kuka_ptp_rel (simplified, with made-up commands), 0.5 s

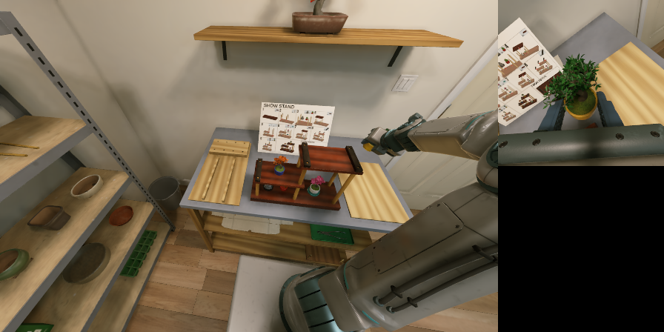R joints 65 18 40 110 21 15 -18, 593 -245 293, 70 -8 -71, -39 -87 -29, 45. Torso joints 529. Base. Camera 3 162 721, 68 10 -73, 15 -99 0

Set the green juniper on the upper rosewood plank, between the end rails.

PTP_REL {A1 1.91, A2 -22.91, A3 6.11, A4 14.40, A5 10.43, A6 0.17, A7 -1.15}
GRIP(41.9)
